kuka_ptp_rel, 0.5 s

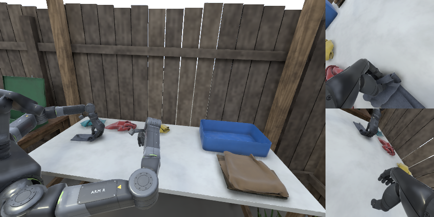R joints 108 50 -78 84 107 -72 -25, 594 -217 113, 0 0 -100, 51 86 0, 58, tips 15 10 124, 21 83 125, 4 83 125, -13 83 122, -28 86 109. L joints 112 41 -96 75 107 -79 -40, 594 243 30, -11 34 -94, -28 89 35, 6, tips 15 -29 126, 23 -51 126, 4 -50 126, -13 -48 122, -28 -49 109. Torso joints 141. Base. Camera 18 -696 641, 80 49 -35, 53 -84 4

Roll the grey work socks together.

R: GRIP(58.1)
L: PTP_REL {A1 -3.91, A2 10.64, A3 8.02, A4 4.10, A5 9.23, A6 6.99, A7 -6.14}
L: GRIP(0.0)
